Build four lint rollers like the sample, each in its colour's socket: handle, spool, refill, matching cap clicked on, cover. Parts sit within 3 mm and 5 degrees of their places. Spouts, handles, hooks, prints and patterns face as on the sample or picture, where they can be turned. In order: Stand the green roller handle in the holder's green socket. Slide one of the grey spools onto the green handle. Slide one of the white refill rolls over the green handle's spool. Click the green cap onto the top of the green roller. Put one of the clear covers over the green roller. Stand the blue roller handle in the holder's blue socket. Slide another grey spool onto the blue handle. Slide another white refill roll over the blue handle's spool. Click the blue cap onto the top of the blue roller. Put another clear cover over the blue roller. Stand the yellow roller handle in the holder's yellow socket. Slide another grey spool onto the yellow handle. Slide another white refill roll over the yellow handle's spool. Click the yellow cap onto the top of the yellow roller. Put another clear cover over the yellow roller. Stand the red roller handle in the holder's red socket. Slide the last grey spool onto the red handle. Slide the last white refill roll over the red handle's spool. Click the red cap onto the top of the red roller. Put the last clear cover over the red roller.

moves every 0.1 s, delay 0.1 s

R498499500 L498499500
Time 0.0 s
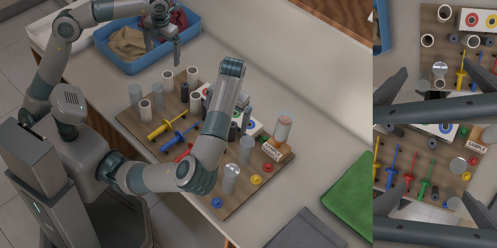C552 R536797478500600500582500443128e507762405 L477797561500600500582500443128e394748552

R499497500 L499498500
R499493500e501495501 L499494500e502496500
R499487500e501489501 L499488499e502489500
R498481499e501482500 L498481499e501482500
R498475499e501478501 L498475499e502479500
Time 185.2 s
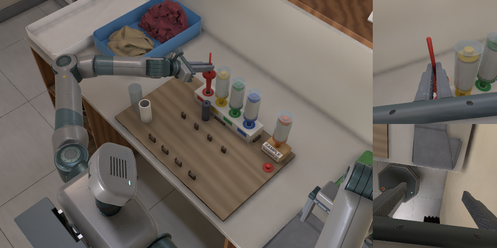C552 R587747352500600500568500427128e544712287 L526808560581541543547500412007e388788535

L499511500
L499510499
L499508499
L499504499
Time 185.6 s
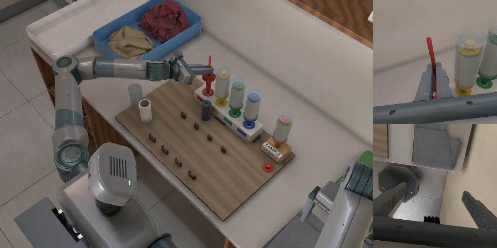C552 R587747352500600500568500427128e544712287 L526812560581541542547500412007e387790535

hold
hold
hold
L499504499
L499510499
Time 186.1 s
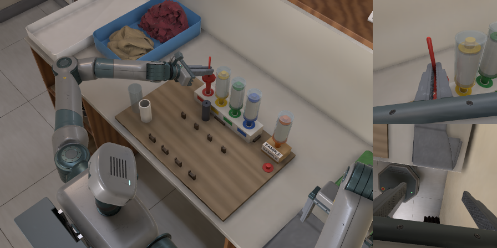C552 R587747352500600500568500427128e544712287 L526813560581541543547500412007e387791535

L499517499
L499520500
L500518500
L500513500
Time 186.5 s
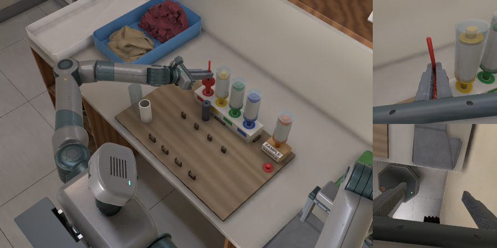C552 R587747352500600500568500427128e544712287 L526820560581541543547500412007e387793535

L499507499
L499502499
hold
hold
L499499499500500500517
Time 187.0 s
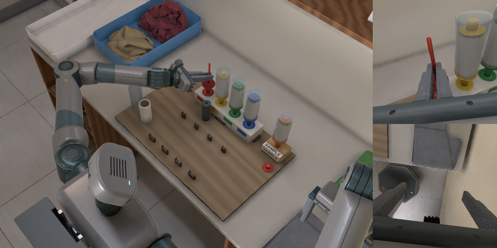C552 R587747352500600500568500427128e544712287 L526822560581541543547500412007e387795535

hold
hold
hold
L496498498
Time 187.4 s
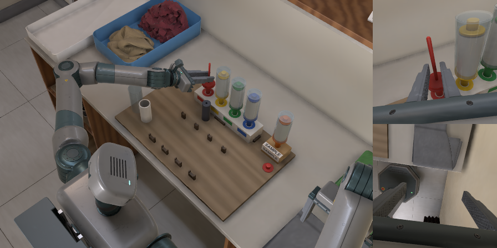C552 R587747352500600500568500427128e544712287 L526823560581541543547500412024e387795535

L490497495
L483495490499499502500e488492498
L477494484497498505500
L478495480493496509500
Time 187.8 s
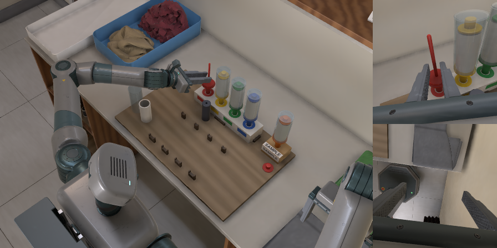C552 R587747352500600500568500427128e544713287 L522822558580542543547500412024e384794534

L485499478490495514500
L494501478488494517529
L501503478487493519500
L503504479487493519500
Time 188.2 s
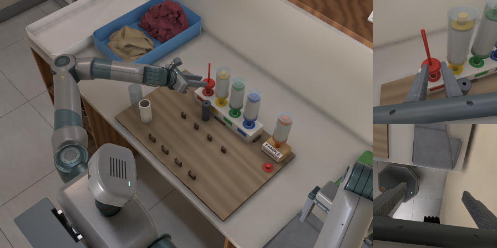C552 R587747352500600500568500427128e543713287 L518822550569560541553498415044e386788535

L504504478487493519500
L504503479487493519500
L505503479487493519500
L505504478488493519500
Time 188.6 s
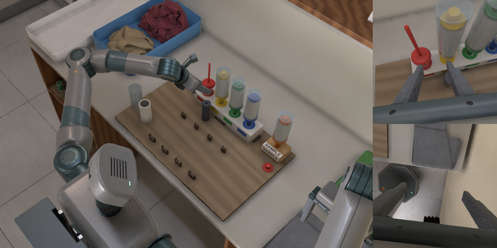C552 R587747352500600500568500427128e543713287 L520823543549580535561497421053e402781537

L505506477488493518500e548482497
L504507480490494515500
L503510486493496510500
L501510492496498505500
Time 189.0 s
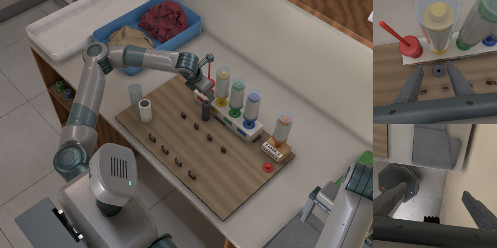C552 R587747352500600500568500427128e544713287 L522826536528593526568500426053e419775536

L500506497
hold
hold
hold
L499504500
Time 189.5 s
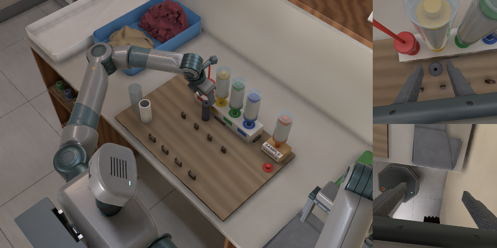C552 R587747352500600500568500427128e543713287 L522828534525594524568500427053e423775536

L499510500500501500500
L499520500
L499526500
L499527500
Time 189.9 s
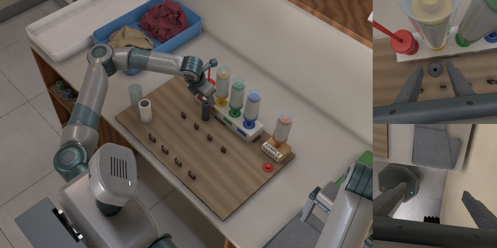C552 R587747352500600500568500427128e544713287 L522833534525594523568500426053e423777536

L499523500
L499516500
L499511499
hold
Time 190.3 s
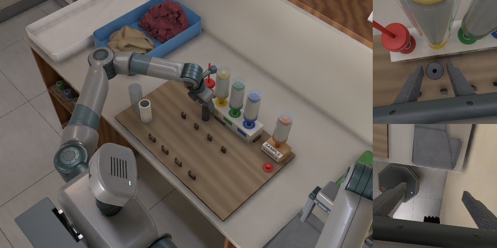C552 R587747352500600500568500427128e544713287 L522841534525594523568500426053e422781537

hold
hold
L499499500500500500478
hold
hold
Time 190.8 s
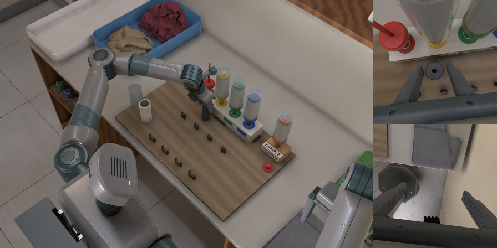C552 R587747352500600500568500427128e544713287 L522842534525594523568500426048e422782537

hold
L499495500
L499488500
L499474500
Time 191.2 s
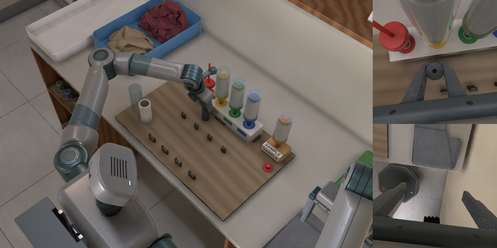C552 R587747352500600500568500427128e544713287 L522841534525594523568500426034e422782537

L498458499
L496445500
L492437501e498469496
L488434502e495467495
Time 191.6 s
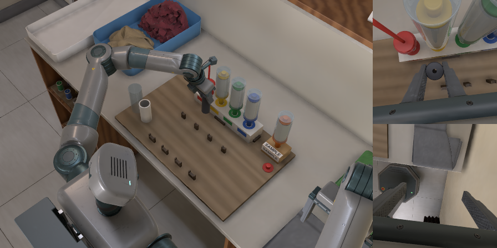C552 R587747352500600500568500427128e544713287 L522826535525594523568500426034e422776536

L483433504e493466494
L483435509
L487436515
L496439524
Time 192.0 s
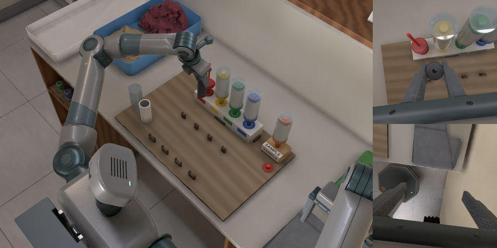C552 R587747352500600500568500427128e543713287 L517802537526594523568500426034e419764534

L506443531
L514449537
L518455539
L518469537
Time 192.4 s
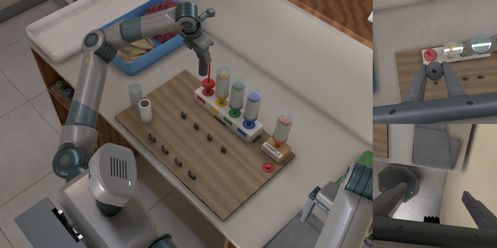C552 R587747352500600500568500427128e543713287 L519783548525594522567499426034e423755531

L516485531
L511501523
L506511513
L502512505
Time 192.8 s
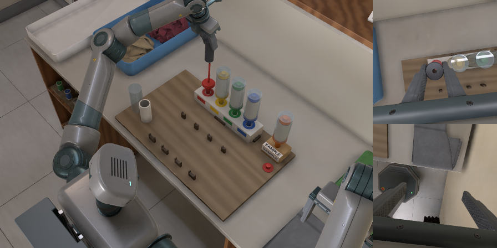C552 R587747352500600500568500427128e543713287 L525778559525594523568500426034e432752528

L499508501
hold
hold
hold
L500501500
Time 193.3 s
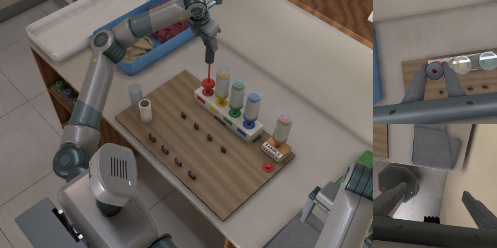C552 R587747352500600500568500427128e543713287 L525781559525594523568500426034e432753529

L500502500
L500504500
L499505500
L499508500
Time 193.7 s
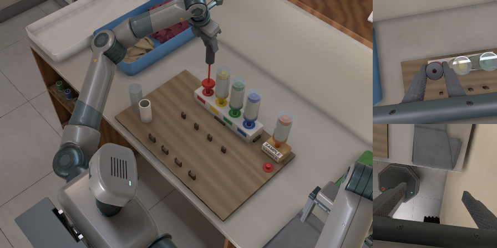C552 R587747352500600500568500427128e543713287 L525782559525594523568500426034e432754529

L499510500
L499511500
L499509499
L498505499
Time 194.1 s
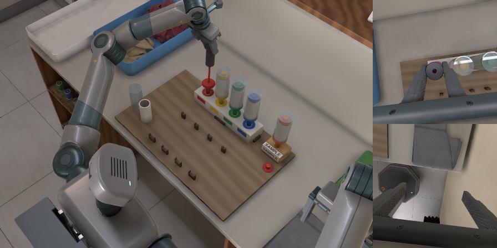C552 R587747352500600500568500427128e543713287 L525786560525594523568500426034e431756530

L498502499
hold
hold
hold
L499504500
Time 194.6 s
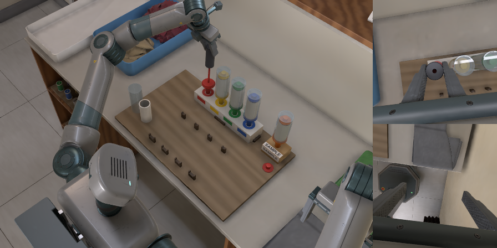C552 R587747352500600500568500427128e543713287 L525787560525594523568500426034e431757531

L499510500
L499522500
L499532500
L499541500e493520507
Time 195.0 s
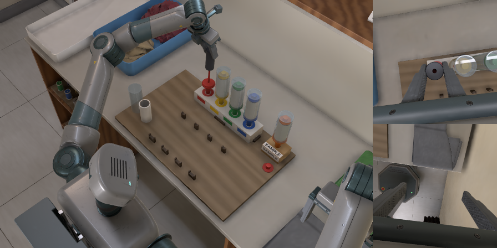C552 R587747352500600500568500427128e543713287 L525792560525594523568500426034e430759531

L499544499e492519506
L498540499e493517505
L498533499e495516504
L499522499e499513503
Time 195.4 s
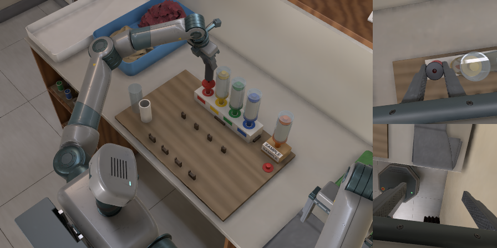C552 R587747352499600500568500427128e543713287 L525807560525594523568500427034e427766534

L499513499
L499506500
hold
hold
